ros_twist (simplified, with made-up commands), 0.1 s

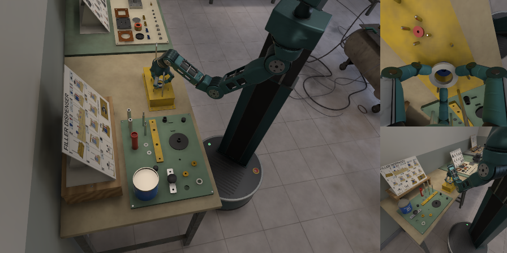R 143 -521 857, 0 0 -100, 27 96 -1, 51, tips 0 -34 141, 29 17 138, -29 17 138. Base. Camera 1084 73 1974, -56 -22 -80, -51 85 13

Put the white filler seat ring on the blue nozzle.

twist: {linear: {x: 0.000, y: 0.002, z: -0.047}, angular: {x: 0.00, y: 0.00, z: 0.00}}
gripper: {position: 0.036}
thumb: {thumb_x: 0.000, thumb_y: 0.000, thumb_z: 0.000}
index: {index_x: 0.000, index_y: 0.000, index_z: 0.000}
middle: {middle_x: 0.000, middle_y: 0.000, middle_z: 0.000}
cmd_vel: {linear: {x: 0.000, y: 0.000}, angular: {z: 0.00}}
